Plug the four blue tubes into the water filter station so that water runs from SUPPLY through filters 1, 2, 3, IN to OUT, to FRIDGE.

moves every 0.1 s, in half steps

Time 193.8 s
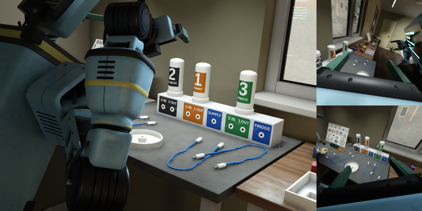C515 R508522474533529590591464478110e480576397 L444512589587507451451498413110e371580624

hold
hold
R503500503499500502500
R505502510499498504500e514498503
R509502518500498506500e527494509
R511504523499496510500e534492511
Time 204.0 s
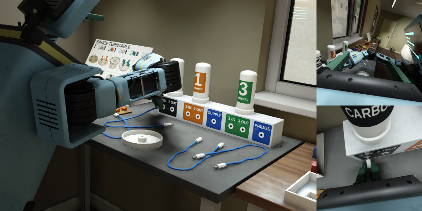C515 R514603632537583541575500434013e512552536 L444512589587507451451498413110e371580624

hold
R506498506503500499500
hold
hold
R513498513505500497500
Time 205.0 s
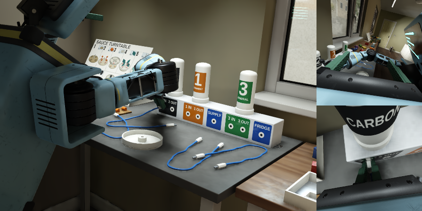C515 R516604635538583541574499433013e510553538 L443512588587507451451498413110e371580624

hold
R518494521
R508496507505500497500
R497496495502498501500
R492496491499498502500
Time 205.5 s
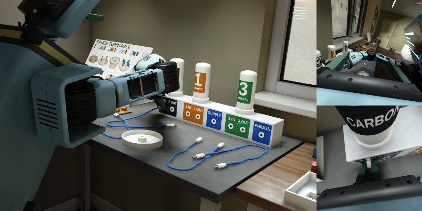C515 R516604635538583542574500433013e511553537 L444512589587507451451497413110e371580624

R491498491499500502500
hold
hold
hold
R496498494497500501517
R498500499
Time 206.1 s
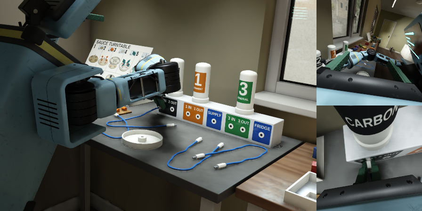C515 R516604635538582542575500433014e511553536 L444512589587507451451497413110e371580624

R500500500
hold
hold
hold
hold
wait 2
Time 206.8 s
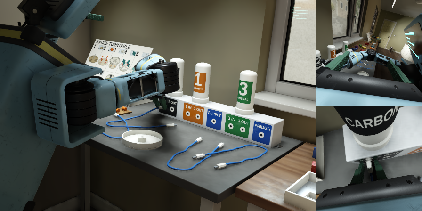C515 R516604635537583542574500433030e511553537 L444512589587507451451498413110e371580624

R491480491500500500503
R482460477499502502500
R481450462497508501500
R480456451497518501500e511460480
R486474447500526500500
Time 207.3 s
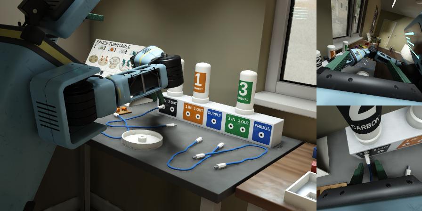C515 R512595628538584539571500430033e514546533 L444512589587507451451498413110e371580624

R494494448500532500500
R498504449497534501500
R501506448497536501500
R501510448500536500500
R498514449500536500500
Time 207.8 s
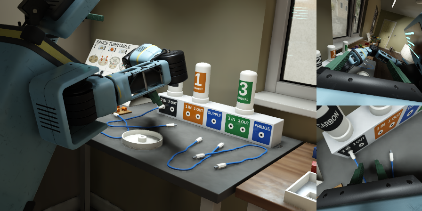C515 R511595612549583524543501410033e516543530 L444512589587507451451497413110e371580624

R500514449498536499500
R502514450498534499500
R501514454498532499500
R499514458498530499500
R500510468500524500500
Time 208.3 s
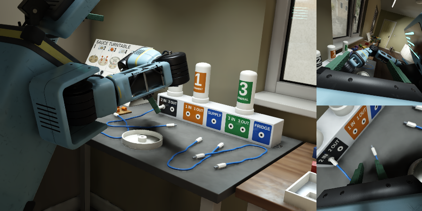C515 R511598599555583507513500401033e517545529 L444512589587507451451498413110e371580624

R501506477500518500500
R499504489
hold
R500500500
hold
R502500501
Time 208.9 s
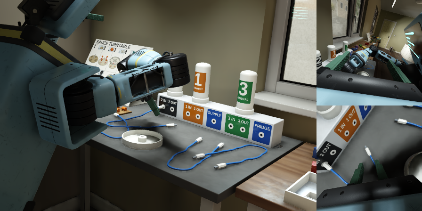C515 R511599596556583503505500400033e518545529 L444512589587507451451498413110e371580624

R513508500500492500500
R527518501500482500500e518500478
R540528499500474500500
R547532499500470500500
R546536501500474500500
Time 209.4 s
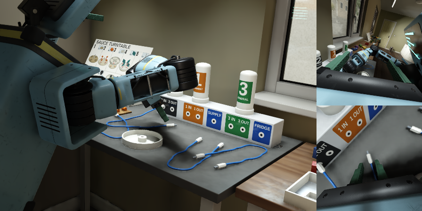C515 R520606596554583514525500403033e523547522 L444512589587507451451498413110e371580624

R539536502502482501500
R524532504
R512524502500498500500
R503512503
hold
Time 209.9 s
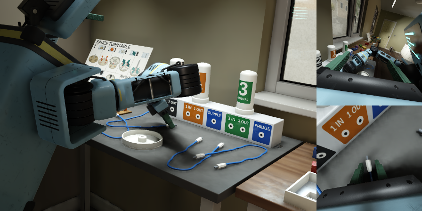C515 R525612597553583517531500405033e526551519 L444512589587507451451498413110e371580624

R500502500
hold
R500502500500500500467
hold
hold
hold
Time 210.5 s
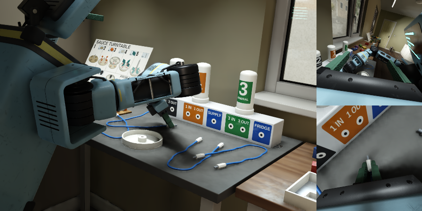C515 R525612597553583517531500405013e526551519 L444512589587507451451498413110e371580624

hold
hold
R502478501
R504458501500498500500
R512450502500486500500
R520456503500474500500
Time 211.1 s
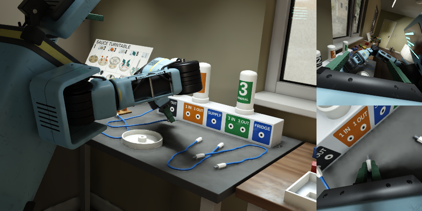C515 R526605597552583519535500406013e527548517 L444512589587507451451497413110e371580624

R528466503500470500500
R531478502500468500500e518486460
R536490499502466501500
R540500499503466499500
R544510496501470498500
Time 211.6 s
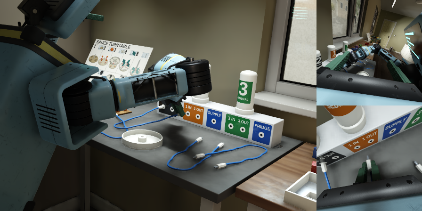C515 R534600597544583533559500419013e532546505 L444512589587507451451498413110e371580624

R544514494500472500500
R538514494500478500500
R527512494500486500500
R513506498500492500500
hold
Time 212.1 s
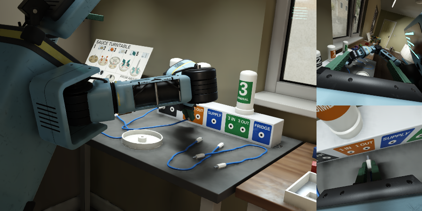C515 R544603596537583541575500434013e535549498 L444512589587507451451497413110e371580624

hold
hold
R508502507500502500500
R516504514
R517504518500502500500
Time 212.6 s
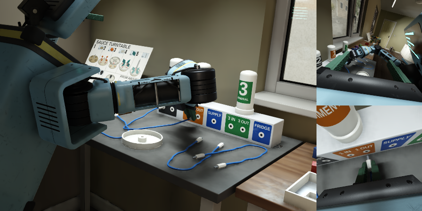C515 R546604598537583541574500433013e535550499 L444512589587507451451498413110e371580624

R514504515
R512502515
R513500513501500498500
R511498512
R513500513
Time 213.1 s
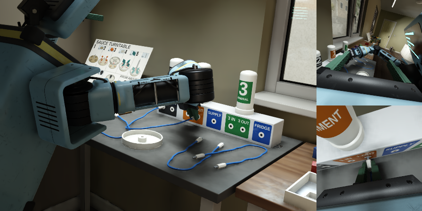C515 R549604601537583541574500433013e534551503 L443512589587507451451498413110e371580624

R509500509503500499500
hold
R507500504
hold
R508500507
R513500513503500497500
R519498519
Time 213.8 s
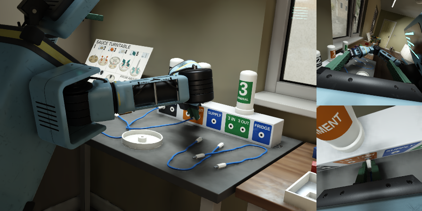C515 R549604602537583541574500433013e533551503 L443512589587507451451498413110e371580624

R522498524506500496500
R522498524e495496515
R523498525
hold
hold
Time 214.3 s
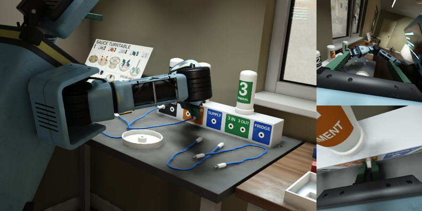C515 R551604603537583541574500433014e533550505 L443512588587507451451498413110e371580624

R516500516
R506500506505502497500
R497500495500502500500
R494502492
R492502491499500502500
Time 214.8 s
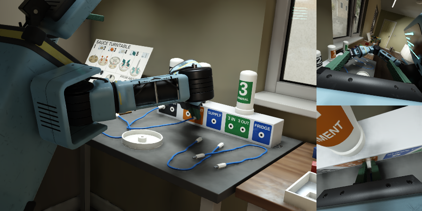C515 R551604603538583541574500432013e533550504 L444512589587507451451497413110e371580624

hold
hold
R495500496497500501517
R500500500
hold
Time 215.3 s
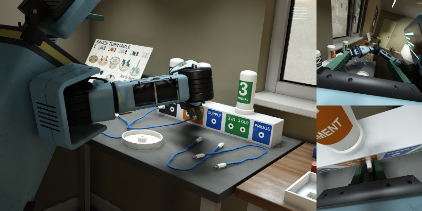C515 R551604603538583541574500433030e533550504 L444512589587507451451498413110e371580624

hold
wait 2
R500500500
hold
hold
R494486494
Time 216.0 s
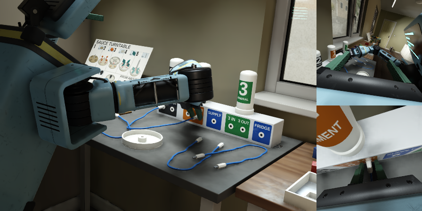C515 R551604603537583541574500433030e533550504 L444512589587507451451497413110e371580624

R486470485
R480458479497500501500
R478458476
R481464481497498501500
R486476485497498503500
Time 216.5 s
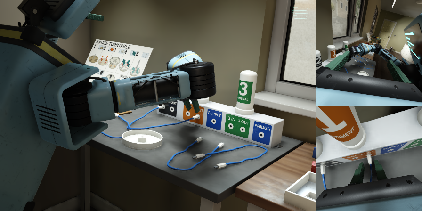C515 R546594598536584540574500433030e534546500 L444512589587507451451498413110e371580624

R492488491
hold
hold
hold
R508516507
R515530513
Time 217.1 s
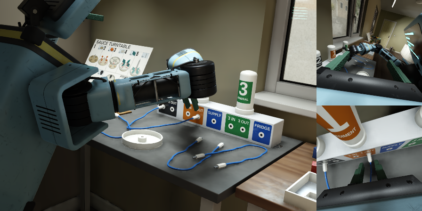C515 R545594597535585540575500433030e534546500 L444512589587507451451498413110e371580624

R516536516
R514530515e497510516
R511524510500502500500e497504509
R508518509
R506520508
